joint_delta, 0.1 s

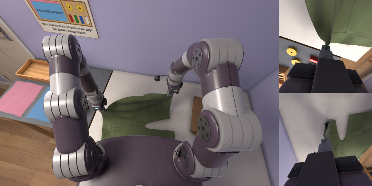R joints -2 14 43 92 0 31 89, 423 -176 999, 0 0 -100, -100 -4 0, 3. L joints 9 52 2 125 -1 2 -97, 372 236 897, -1 0 -100, -100 -1 1, 4. Torso joints 803. Base. Head 0 58. Camera 12 1 1665, 53 0 -85, 0 -100 0

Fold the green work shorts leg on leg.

R501435510564500497513499 L502477508528491489507498 B500500500
